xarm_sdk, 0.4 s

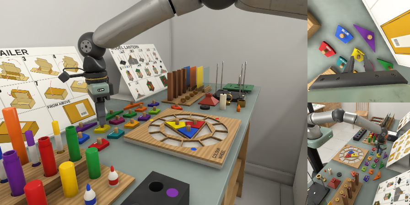R 728 92 819, 0 0 -100, 84 -54 0, 28. Base. Camera 284 486 1040, 50 -81 -29, -85 -52 -3
arm.set_servo_cartesian([727.6, 92.2, 818.6, 179.8, 0.2, 57.5])
arm.set_gripper_position(214)
base.move(0.0, 0.0, 0.0)

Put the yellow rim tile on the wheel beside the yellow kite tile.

arm.set_servo_cartesian([728.1, 92.2, 805.9, 179.8, 0.1, 57.5])
base.move(0.0, -0.1, 0.0)
